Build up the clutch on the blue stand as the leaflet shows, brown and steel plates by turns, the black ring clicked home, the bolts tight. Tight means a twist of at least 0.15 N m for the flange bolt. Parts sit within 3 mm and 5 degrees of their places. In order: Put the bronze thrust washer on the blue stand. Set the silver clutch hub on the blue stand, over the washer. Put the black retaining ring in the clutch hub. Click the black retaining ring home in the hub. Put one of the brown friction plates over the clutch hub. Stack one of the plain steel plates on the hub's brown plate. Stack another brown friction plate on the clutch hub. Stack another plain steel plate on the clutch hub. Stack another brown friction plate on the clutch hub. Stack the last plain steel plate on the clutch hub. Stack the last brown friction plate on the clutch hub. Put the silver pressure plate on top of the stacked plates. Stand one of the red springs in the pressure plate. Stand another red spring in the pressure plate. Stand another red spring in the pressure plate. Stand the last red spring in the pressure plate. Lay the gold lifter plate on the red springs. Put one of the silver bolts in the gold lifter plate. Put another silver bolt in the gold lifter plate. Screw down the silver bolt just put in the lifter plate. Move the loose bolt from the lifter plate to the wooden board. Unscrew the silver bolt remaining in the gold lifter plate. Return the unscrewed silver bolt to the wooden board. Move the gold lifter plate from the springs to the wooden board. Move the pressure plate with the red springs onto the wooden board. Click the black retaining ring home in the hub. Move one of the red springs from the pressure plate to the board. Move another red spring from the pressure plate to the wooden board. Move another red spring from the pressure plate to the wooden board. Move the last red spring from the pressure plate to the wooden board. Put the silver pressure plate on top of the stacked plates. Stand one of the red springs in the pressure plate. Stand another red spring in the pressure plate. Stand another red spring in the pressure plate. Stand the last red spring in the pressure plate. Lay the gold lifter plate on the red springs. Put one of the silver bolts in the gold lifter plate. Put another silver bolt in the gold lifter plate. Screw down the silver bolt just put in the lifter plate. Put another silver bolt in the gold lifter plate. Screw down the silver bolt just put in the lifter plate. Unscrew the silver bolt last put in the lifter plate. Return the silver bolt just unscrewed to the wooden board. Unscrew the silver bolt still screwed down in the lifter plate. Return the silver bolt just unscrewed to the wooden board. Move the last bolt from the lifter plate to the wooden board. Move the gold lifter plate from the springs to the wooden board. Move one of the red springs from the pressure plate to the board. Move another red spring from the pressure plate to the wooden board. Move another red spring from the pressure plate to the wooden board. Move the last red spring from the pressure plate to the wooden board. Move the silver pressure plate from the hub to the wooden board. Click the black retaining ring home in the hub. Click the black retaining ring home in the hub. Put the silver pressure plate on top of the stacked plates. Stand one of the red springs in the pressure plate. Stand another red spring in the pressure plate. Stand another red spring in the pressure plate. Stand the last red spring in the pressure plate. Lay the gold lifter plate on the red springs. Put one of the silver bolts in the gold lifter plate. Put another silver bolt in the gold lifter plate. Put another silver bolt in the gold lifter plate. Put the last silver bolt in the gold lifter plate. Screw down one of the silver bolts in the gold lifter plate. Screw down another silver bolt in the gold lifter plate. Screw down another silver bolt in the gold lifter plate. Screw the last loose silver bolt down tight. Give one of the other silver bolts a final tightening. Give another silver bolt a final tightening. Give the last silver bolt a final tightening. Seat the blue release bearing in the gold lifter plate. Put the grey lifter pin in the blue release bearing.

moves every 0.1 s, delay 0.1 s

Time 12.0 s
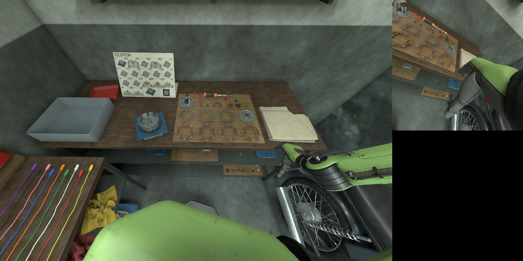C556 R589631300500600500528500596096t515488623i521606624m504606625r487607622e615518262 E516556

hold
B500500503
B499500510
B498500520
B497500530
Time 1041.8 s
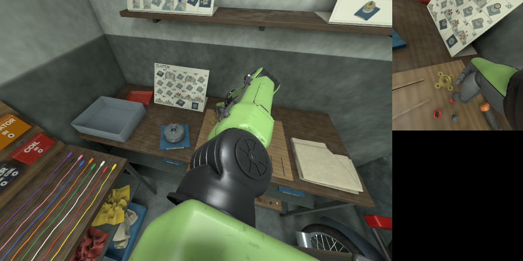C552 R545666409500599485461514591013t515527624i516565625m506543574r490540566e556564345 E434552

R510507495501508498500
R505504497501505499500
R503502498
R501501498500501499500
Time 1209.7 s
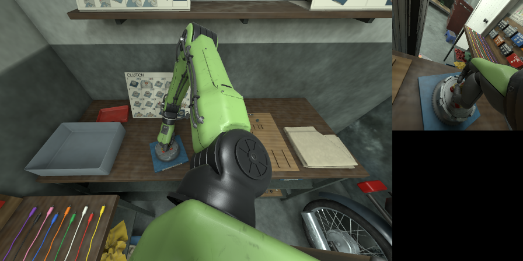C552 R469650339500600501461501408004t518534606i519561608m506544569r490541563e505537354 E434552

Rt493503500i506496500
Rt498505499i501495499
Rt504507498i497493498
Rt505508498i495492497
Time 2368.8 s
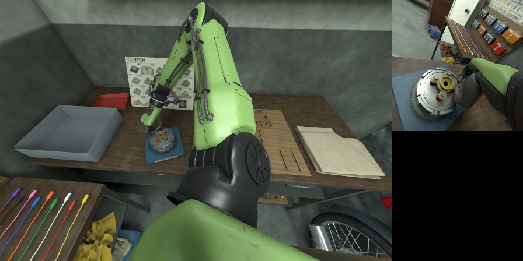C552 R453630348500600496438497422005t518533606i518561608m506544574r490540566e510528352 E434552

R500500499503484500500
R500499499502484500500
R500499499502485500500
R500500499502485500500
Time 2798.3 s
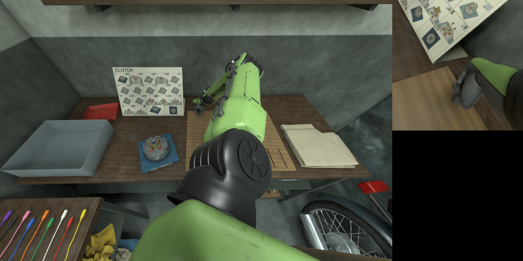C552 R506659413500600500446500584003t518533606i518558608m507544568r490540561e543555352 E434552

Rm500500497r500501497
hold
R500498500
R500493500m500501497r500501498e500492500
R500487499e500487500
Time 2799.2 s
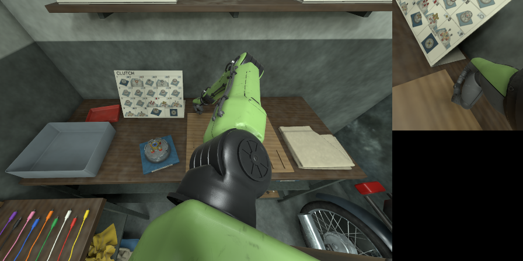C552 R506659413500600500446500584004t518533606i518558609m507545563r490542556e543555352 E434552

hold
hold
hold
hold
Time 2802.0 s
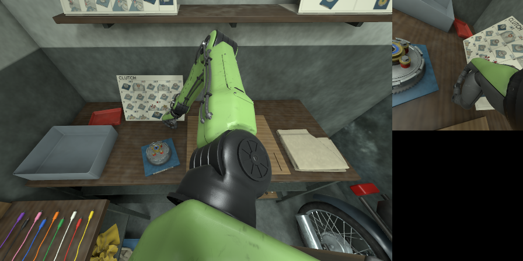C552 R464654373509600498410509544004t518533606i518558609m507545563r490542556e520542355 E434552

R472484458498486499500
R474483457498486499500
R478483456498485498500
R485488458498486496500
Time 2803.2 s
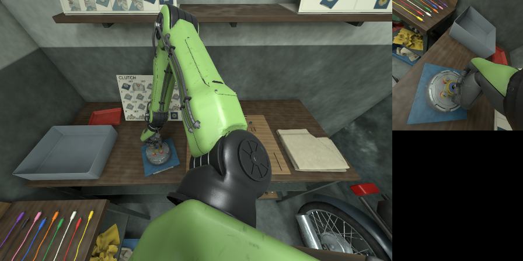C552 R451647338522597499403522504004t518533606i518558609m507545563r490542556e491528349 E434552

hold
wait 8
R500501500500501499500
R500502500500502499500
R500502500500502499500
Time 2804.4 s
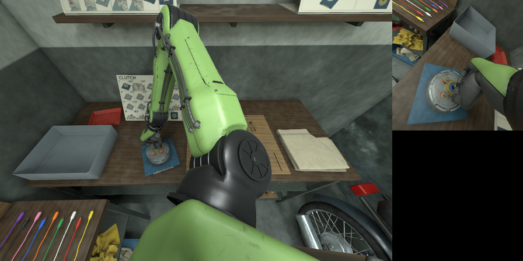C552 R451647338523597498403523504004t518533606i518558609m507545563r490542556e491528349 E434552

R500502500501502499500
hold
hold
hold
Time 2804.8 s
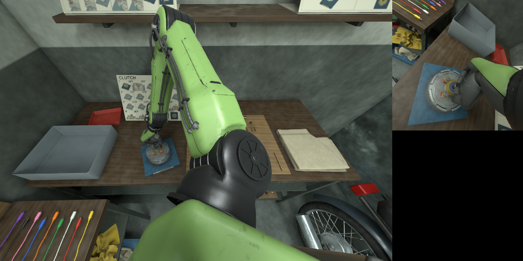C552 R451648338523597498403523507004t518533606i518558609m507545563r490542556e489528348 E434552

hold
hold
Rt499502499i501493496r500501499
hold
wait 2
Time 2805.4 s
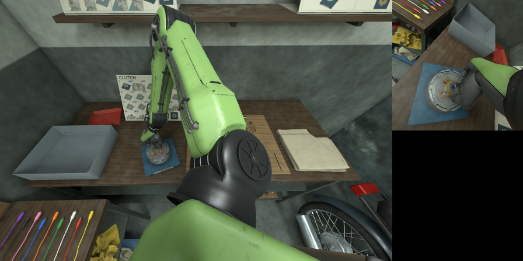C552 R451648338523597498403523507004t517533607i518558609m507545563r490543555e490528348 E434552

R500500500
R500501500
R500502500
R500503500e501503500
R500504499e502505501
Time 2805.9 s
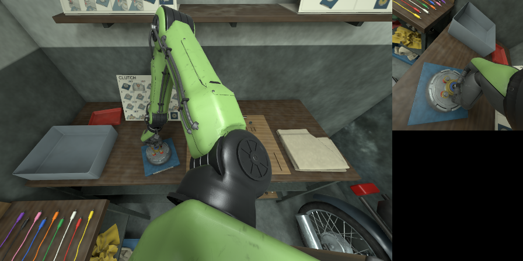C552 R451648338524597499403524507004t517533607i518558609m507545563r490543555e489528348 E434552

R500504499e501504500
R500503500e500503500
R500502500e500502500
Re500501500
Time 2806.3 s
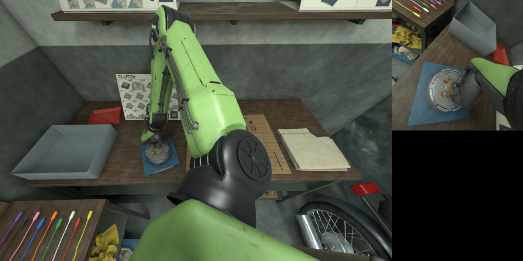C552 R451648338524597499403524507004t517533607i518558609m507545563r490543555e489528348 E434552

hold
hold
hold
R500501500
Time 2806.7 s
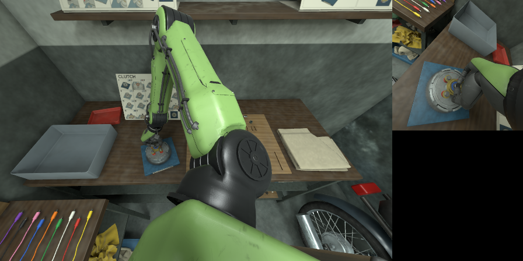C552 R451648338524597499403524507004t517533607i518558609m507545563r490543555e489528348 E434552

hold
hold
hold
Rt500502499i501496498
Rt500501500i500499500
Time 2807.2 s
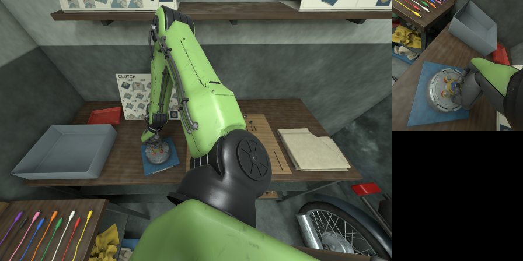C552 R451649338524597499403524507004t517533607i518558608m507545563r490543555e489528348 E434552

Rt500499500i500501500
Rt500497501i500503500
Rt500496500i500504500
hold
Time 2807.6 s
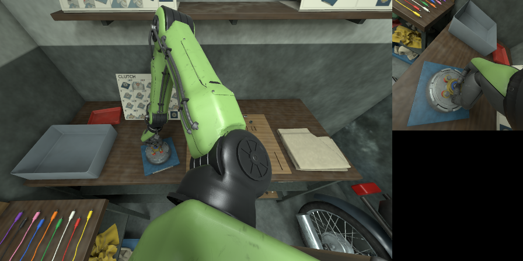C552 R451649338524597499403524507006t517531607i518559608m507545563r490543555e489528348 E434552

Rt500500499i499504500
Ri499504501
Ri499504501
hold
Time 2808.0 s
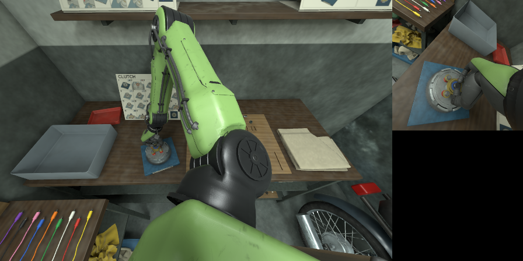C552 R451649339524597499403524507009t517530607i518562608m507545563r490543555e489528348 E434552

hold
R500500500
R500495500e501495500
R500486500i499501501e501487500
R500478499i500501500m500499504r500499503e502479501
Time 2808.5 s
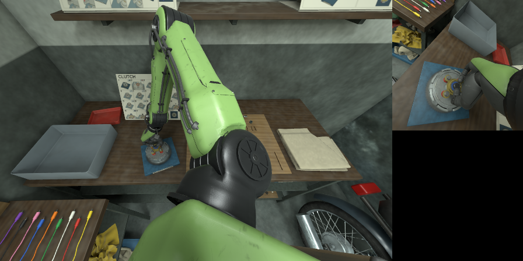C552 R451648338524597499403524507010t517530607i517564608m507545563r490543555e489528348 E434552

R500473499i500500499m500498507r500499505e505476501
R500471500i500499499m499499508r500499505e507476502
R501473500m499500506r500499505e505477501
R501476500m500500505r500499505e502478501
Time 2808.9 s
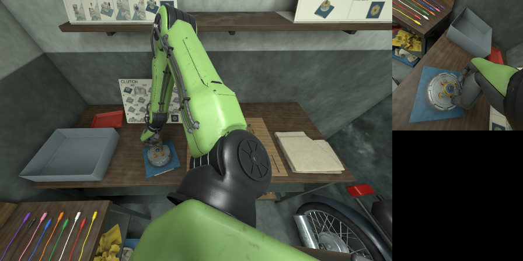C552 R451647338522597498403522507009t517530607i518564608m507543569r490542560e491528349 E434552

R501477500m500500502r500499505e500478500
R501480500m500500502r500499503e496479499
R501487500e494484498
R500495500
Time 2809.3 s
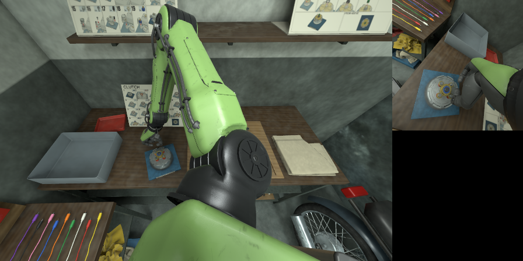C552 R451648338523597498403523507009t517530607i518564608m506543573r490541565e490528348 E434552

hold
hold
hold
hold
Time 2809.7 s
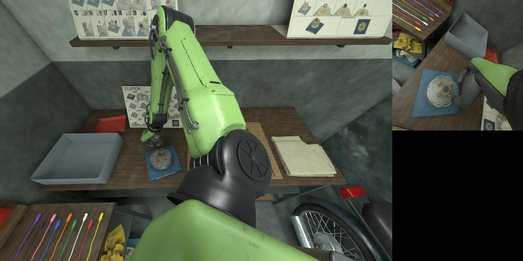C552 R451648338524597499403524507008t517530607i518564608m506543574r490540566e489528348 E434552

hold
hold
hold
hold
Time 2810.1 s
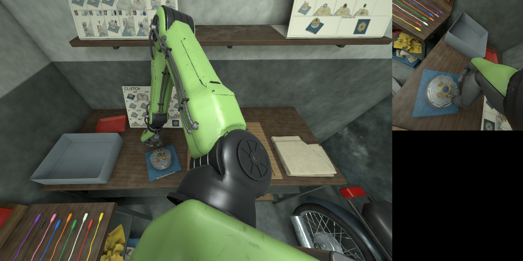C552 R451648338524597499403524507008t517530607i518564608m506543574r490540566e489528348 E434552

hold
hold
hold
hold
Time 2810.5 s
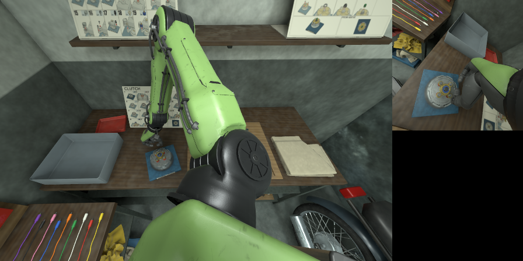C552 R451648338524597499403524507008t517530607i518564608m506543574r490540566e489528348 E434552

hold
hold
hold
hold
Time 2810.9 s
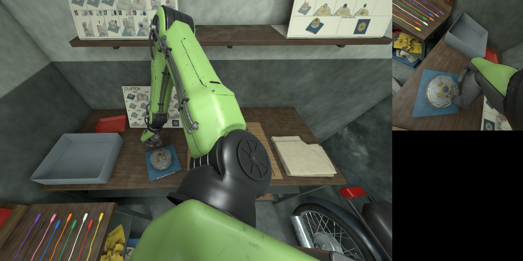C552 R451648338524597499403524507008t517530607i518564608m506543574r490540566e489528348 E434552

done
